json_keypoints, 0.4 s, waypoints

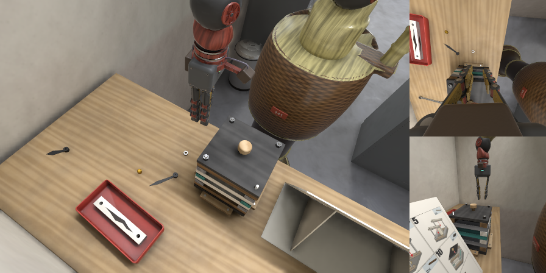R 482 -138 220, -1 1 -100, -98 -21 1, 27. Base. Camera 813 65 695, -48 -27 -83, -60 80 8
{"arm": {"points": [483.0, -138.2, 340.5, 504.8, -132.7, 220.3, 459.0, -142.4, 220.7]}, "base": [0.0, 0.0, 0.000]}

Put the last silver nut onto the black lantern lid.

{"arm": {"points": [505.6, -163.1, 263.4, 516.5, -142.8, 143.3, 494.2, -184.0, 143.5]}}
